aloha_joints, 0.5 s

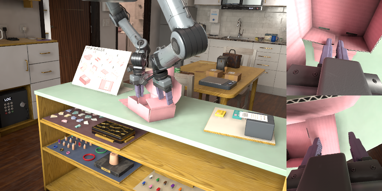R joints 11 39 -78 110 -3 -66 82, 266 -89 112, 32 8 -94, 4 -100 -7, 63. L joints 42 34 -105 99 -48 -50 52, 252 152 66, 9 5 -99, -100 1 -9, 14. Torso joints 646. Base. Camera -425 -1088 509, 47 83 -30, 88 -48 4
[0.735, 0.597, -1.829, 1.736, -0.832, -0.877, 0.913, 0.14, 0.194, 0.676, -1.355, 1.925, -0.044, -1.156, 1.428, 0.68, 0.646, 0.000, 0.000, 0.000]

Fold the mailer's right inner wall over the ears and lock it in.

[0.726, 0.588, -1.832, 1.716, -0.827, -0.875, 0.912, 0.23, 0.195, 0.667, -1.354, 1.923, -0.045, -1.164, 1.427, 0.68, 0.645, 0.000, 0.000, 0.000]
